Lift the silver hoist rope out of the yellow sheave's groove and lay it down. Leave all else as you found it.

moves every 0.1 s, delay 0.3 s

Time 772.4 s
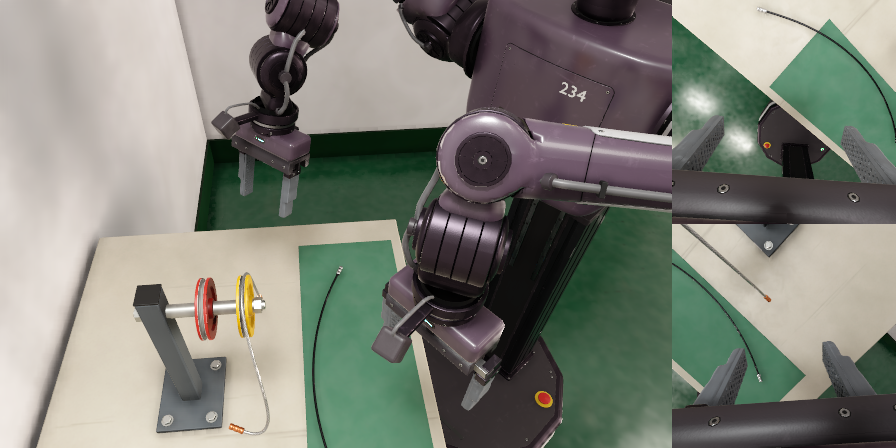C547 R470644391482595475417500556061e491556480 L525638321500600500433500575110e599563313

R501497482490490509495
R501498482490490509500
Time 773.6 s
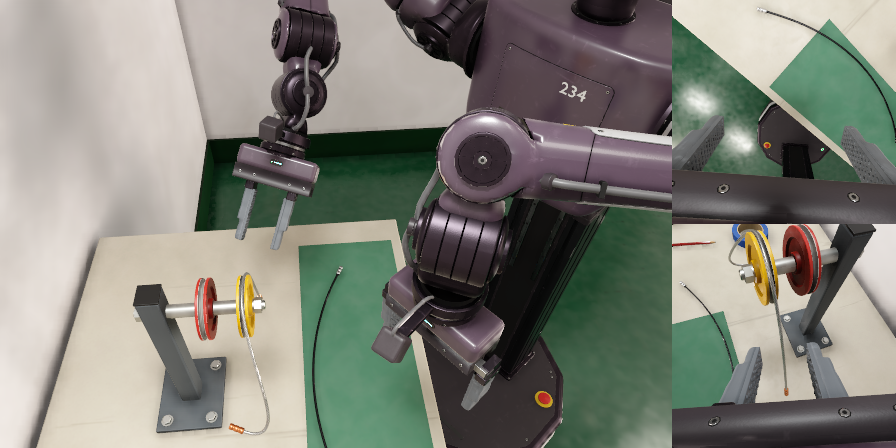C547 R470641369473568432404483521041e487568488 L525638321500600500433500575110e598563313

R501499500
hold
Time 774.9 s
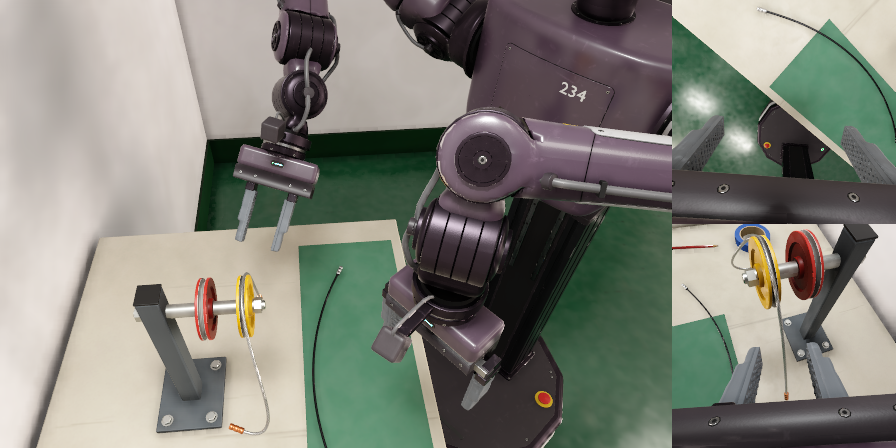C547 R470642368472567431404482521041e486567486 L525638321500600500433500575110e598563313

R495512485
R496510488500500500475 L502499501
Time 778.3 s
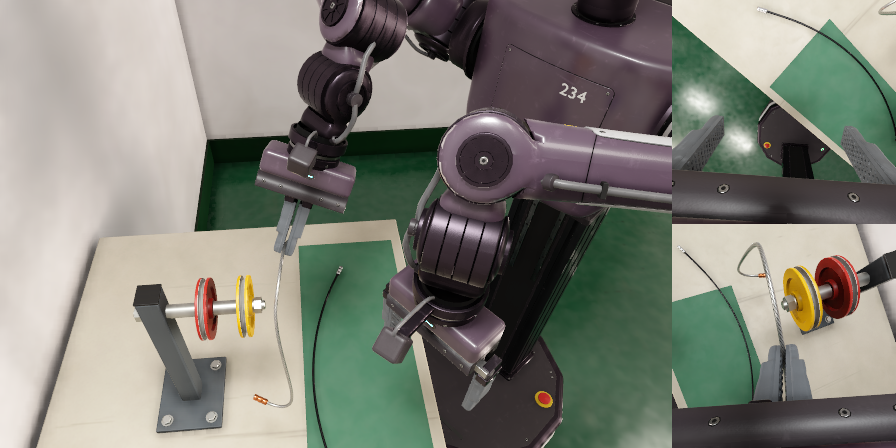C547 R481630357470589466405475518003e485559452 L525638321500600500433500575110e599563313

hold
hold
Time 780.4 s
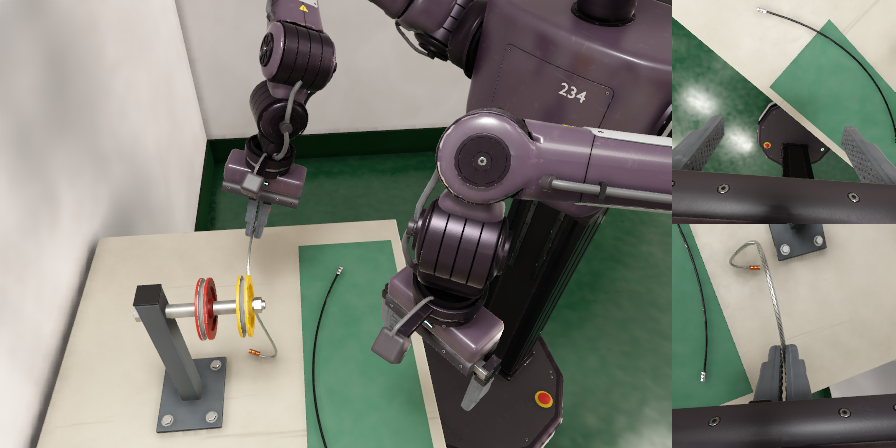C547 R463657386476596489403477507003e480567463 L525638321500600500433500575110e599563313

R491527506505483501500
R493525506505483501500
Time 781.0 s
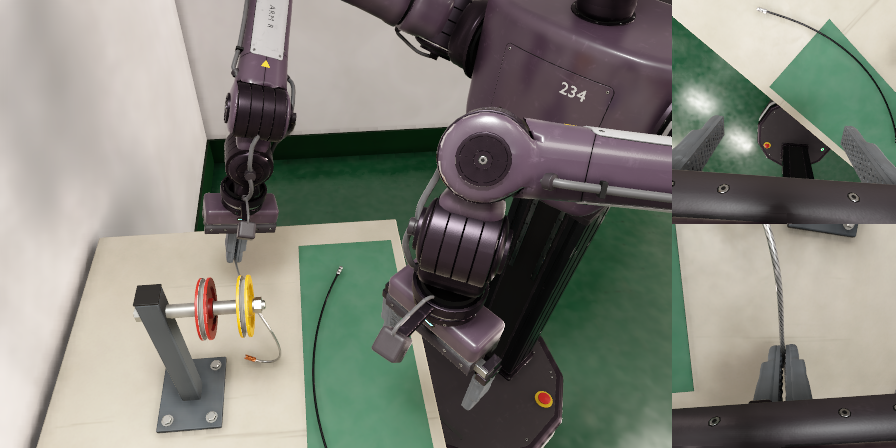C547 R453677390477597493408476469003e477574460 L525638321500600500433500575110e599563313

R498522504504483502500
R498522504504483502500
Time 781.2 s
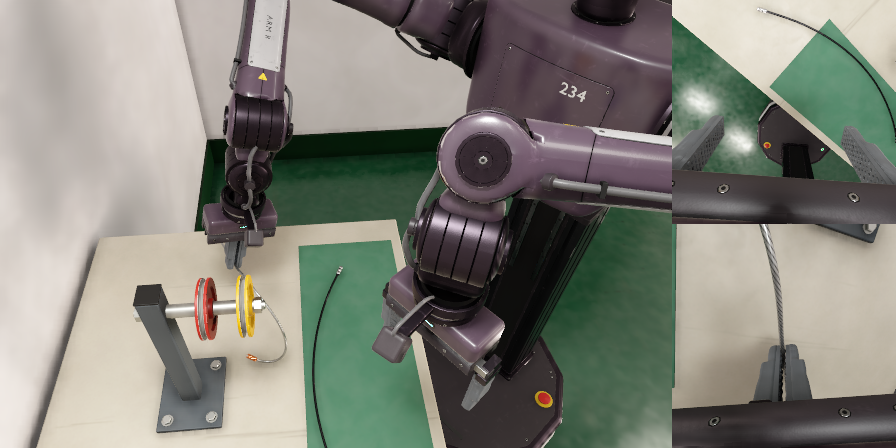C547 R453682391477597492413476456003e476576459 L525638321500600500433500575110e599563313

R497521504504484501500
R497519504503485501500
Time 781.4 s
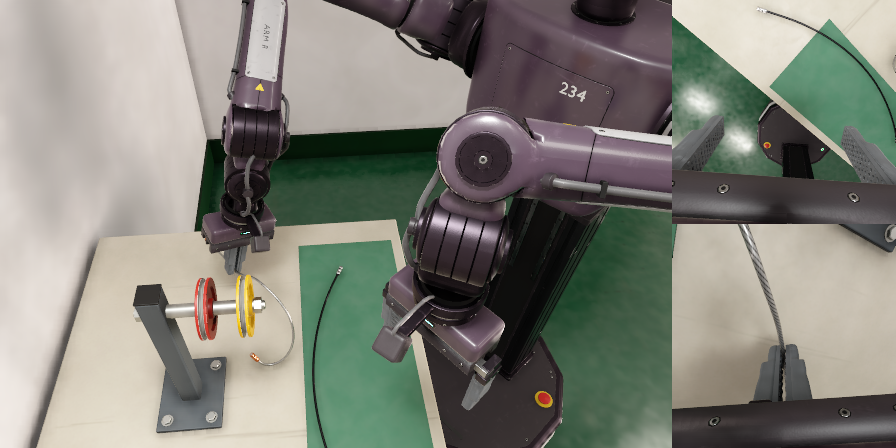C547 R452688392476597493420476445003e476577458 L525638321500600500433500575110e599563313

R499514504502489501500
R500508502501493501500
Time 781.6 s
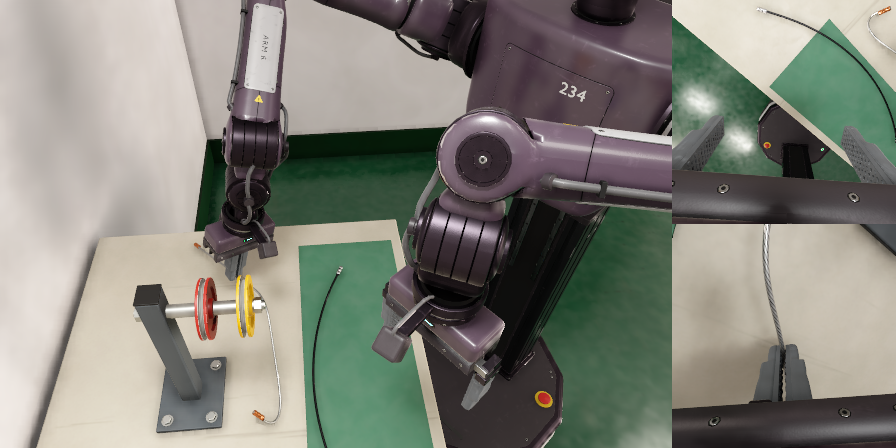C547 R451693393476597493428477434003e475579456 L525638321500600500433500575110e599563313

R501503502
R501500501500499500500
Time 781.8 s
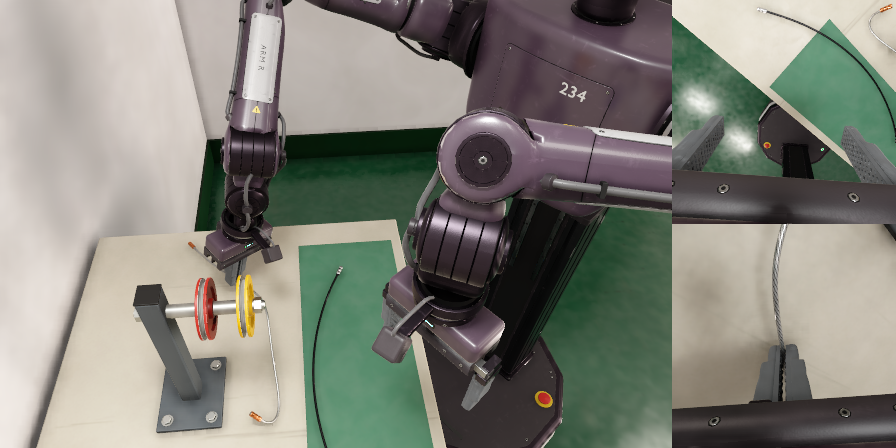C547 R450697394477597492436479426003e475580455 L525638321500600500433500575110e599563313

R501499500
hold
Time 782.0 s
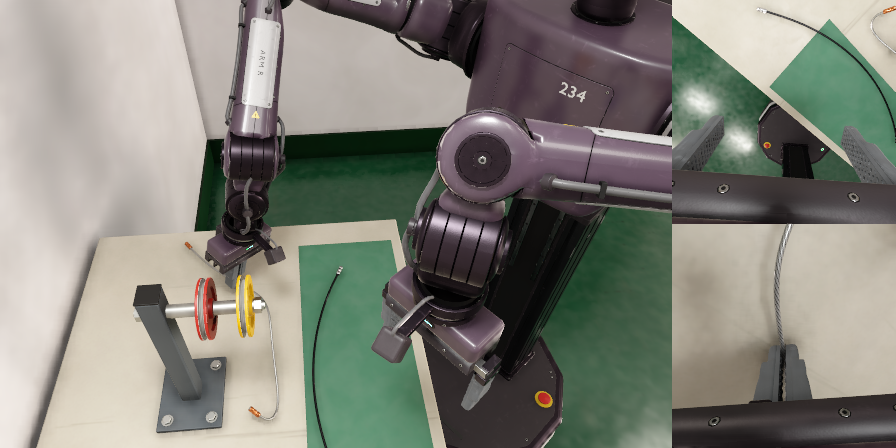C547 R450699394477597492439479423003e475580455 L525638321500600500433500575110e599563313

hold
R501499500500500500519
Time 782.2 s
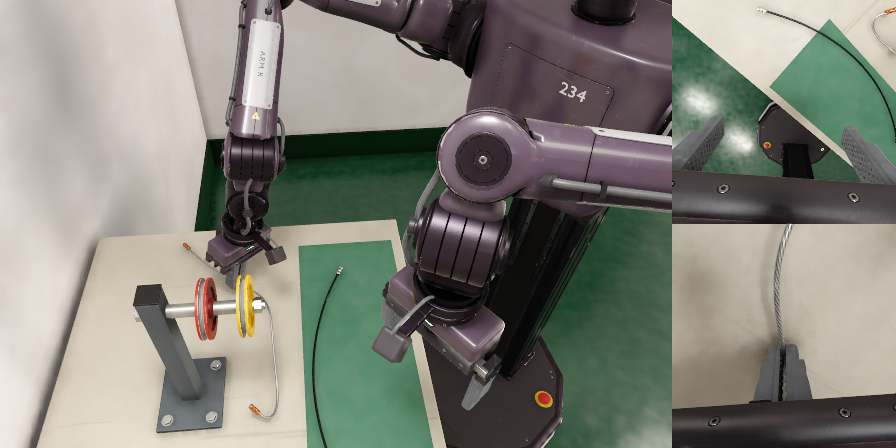C547 R450699394477597492440479423003e475580455 L525638321500600500433500575110e599563313

hold
hold
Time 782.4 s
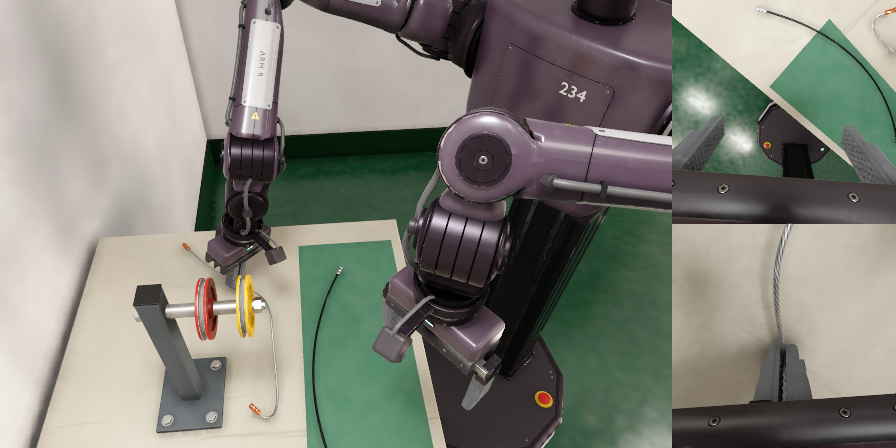C547 R450699394477597492440479423003e475580455 L525638321500600500433500575110e599563313

hold
hold
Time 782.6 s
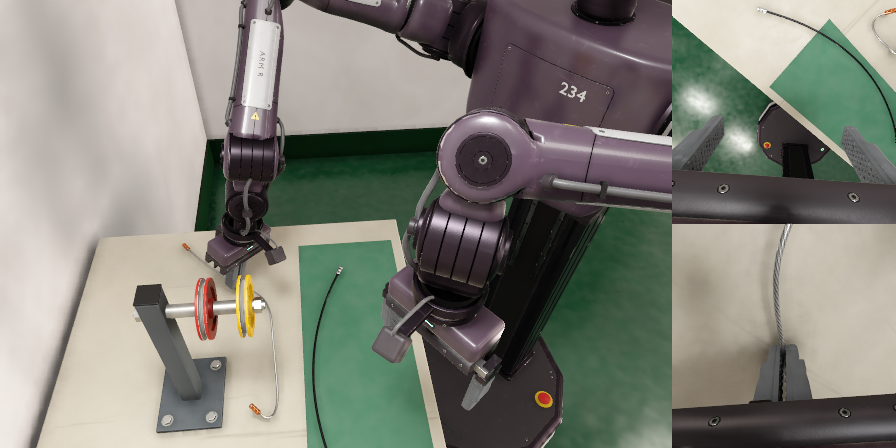C547 R450699394477597492440479423003e475580455 L525638321500600500433500575110e599563313

hold
R501495501500500500503
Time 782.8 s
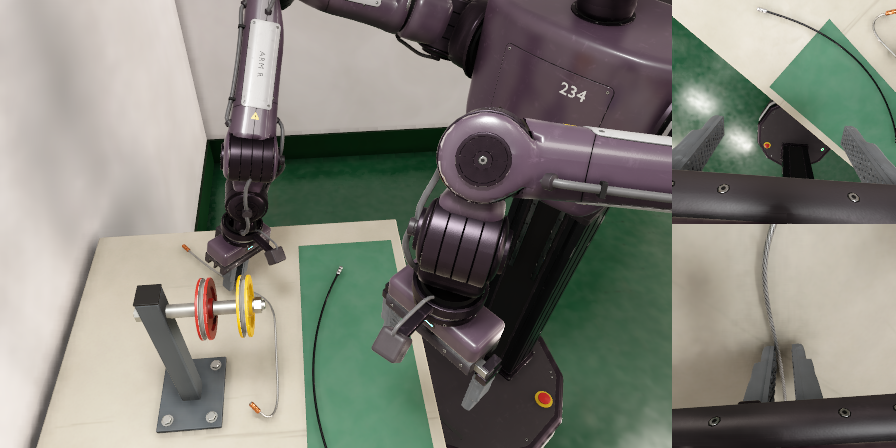C547 R450699394477597492440479423022e475580455 L525638321500600500433500575110e599563313

R501489501
R502480501500500500508e502494506
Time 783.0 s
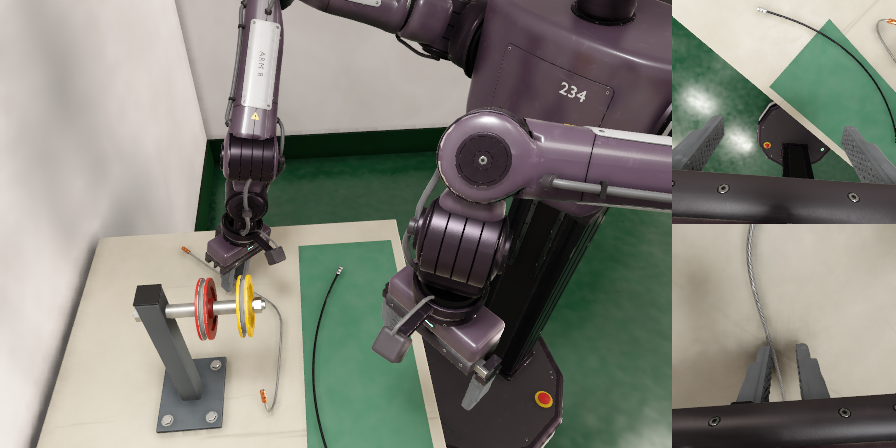C547 R450699394477597492440479423022e475580455 L525638321500600500433500575110e599563313

R502470500e504489510
R502464503500500501514
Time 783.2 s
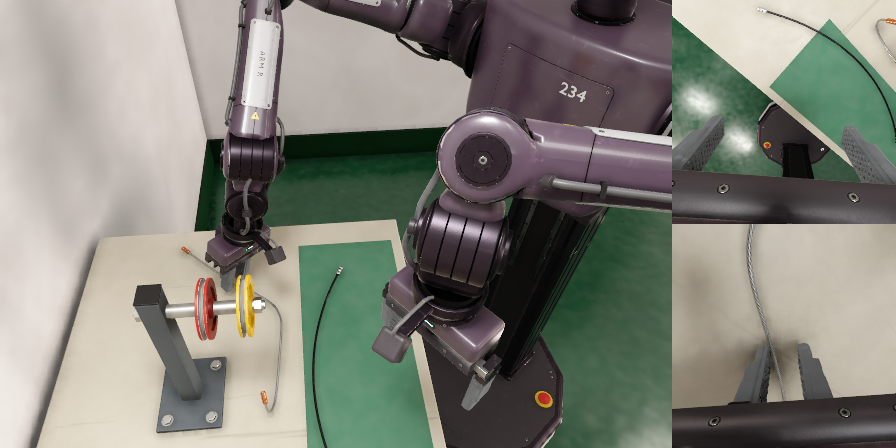C547 R449697394477597492440479423025e475579456 L525638321500600500433500575110e599563313

R503461506
R504460508500500500517
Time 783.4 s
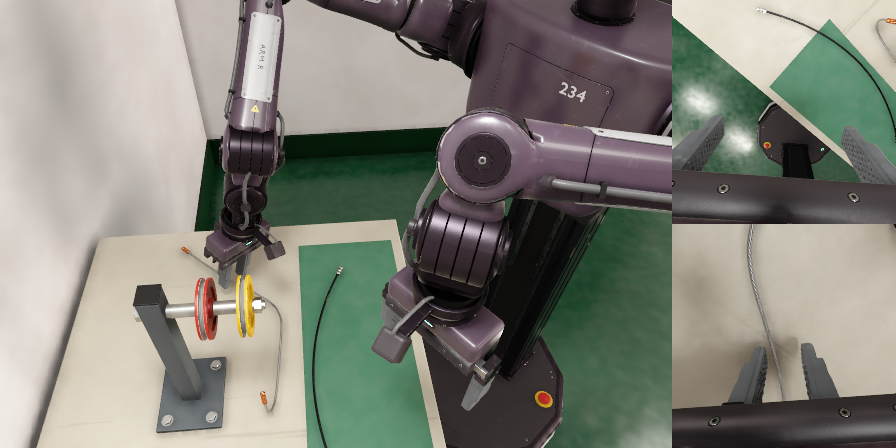C547 R450692394477597492440479423033e476577459 L525638321500600500433500575110e599563313

R505461510
R505469510501500500509
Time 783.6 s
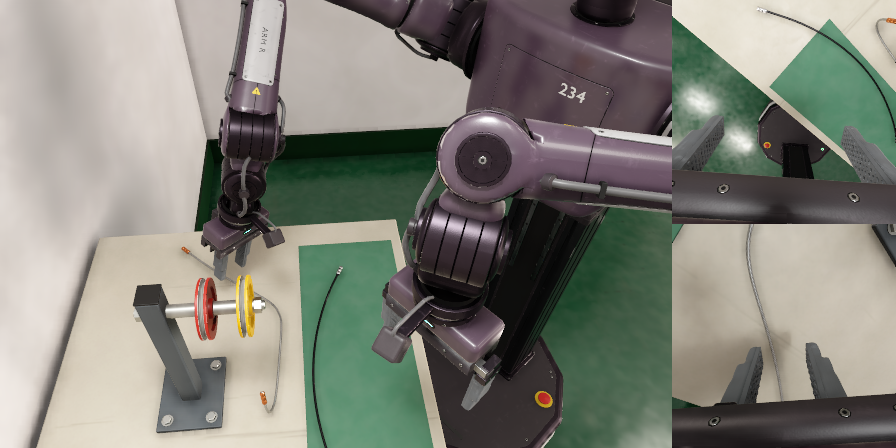C547 R450684395476597492440479423047e478572463 L525638321500600500433500575110e599563313

R504479507
R502488504
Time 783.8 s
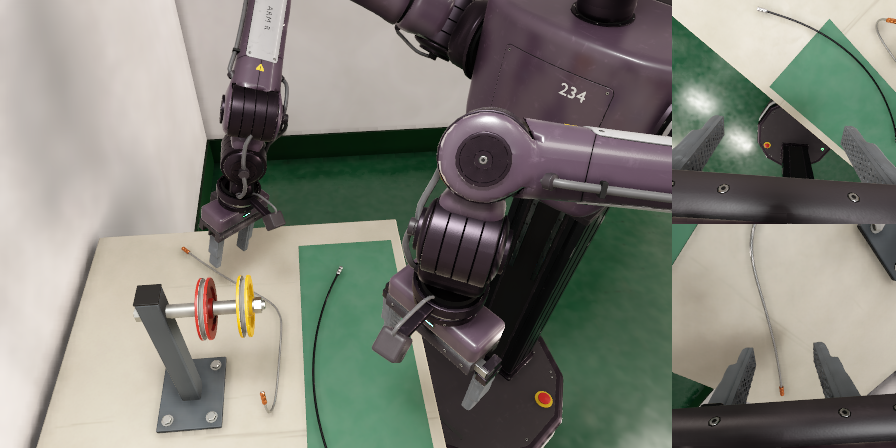C547 R451675397476597491440478423064e480569468 L525638321500600500433500575110e599563313

hold
hold
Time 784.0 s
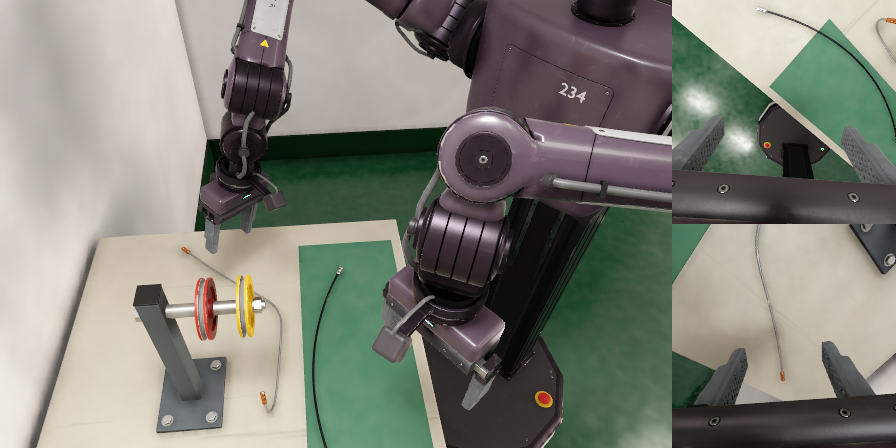C547 R452669399476597492440479423070e481567470 L525638322500600500433500575110e599563313

hold
hold
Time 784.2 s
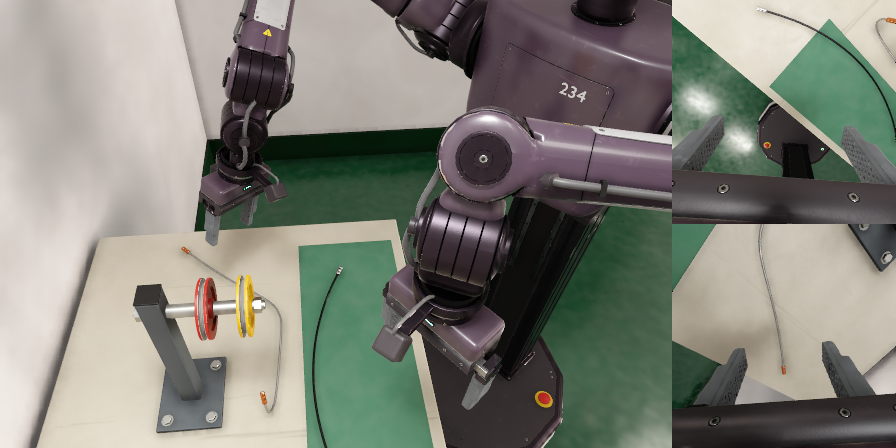C547 R452667399476597492440479423070e482567471 L525638321500600500433500575110e599563313

hold
hold
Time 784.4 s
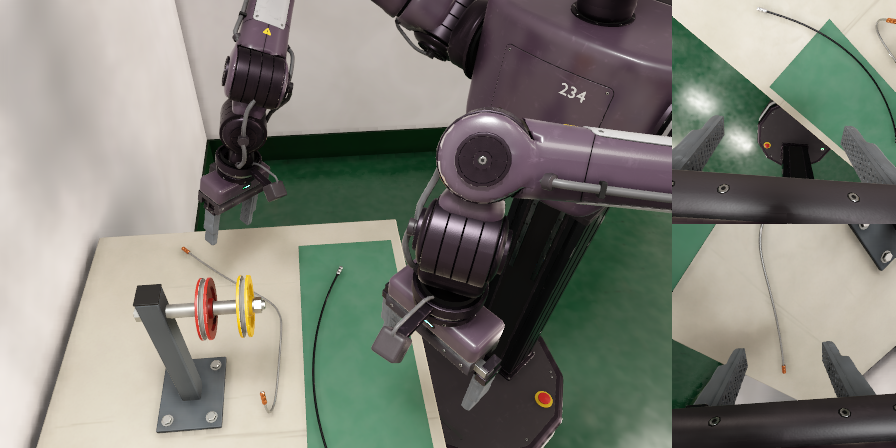C547 R452668399476597492440479423070e482567470 L525638321500600500433500575110e599563313

hold
hold
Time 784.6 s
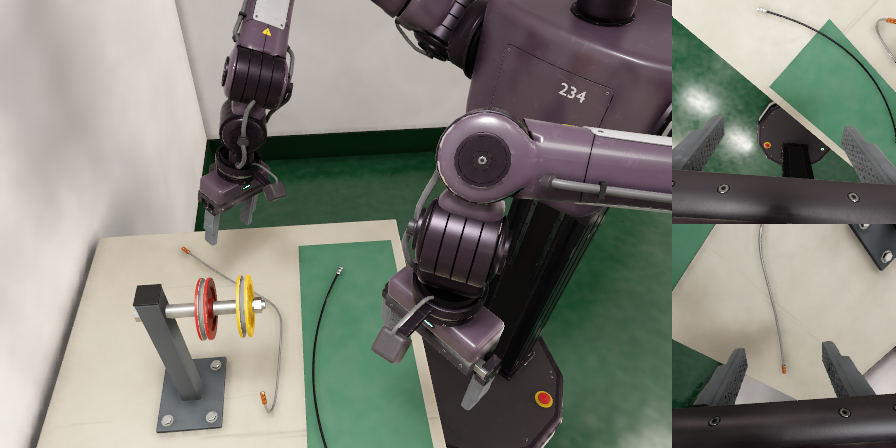C547 R452668399476597492440479423070e482567470 L525638321500600500433500575110e599563313

hold
hold
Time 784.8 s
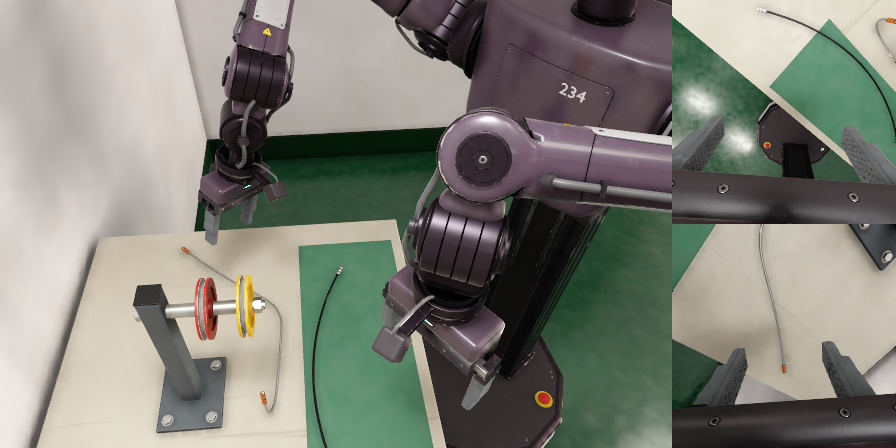C547 R452668399476597492440479423070e482567470 L525638321500600500433500575110e599563313

hold
hold
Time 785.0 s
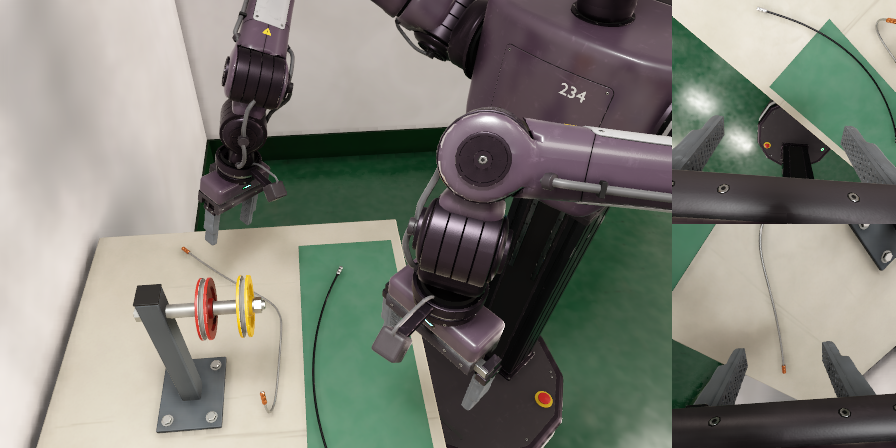C547 R452668399476597492440479423070e482567470 L525638321500600500433500575110e599563313

done
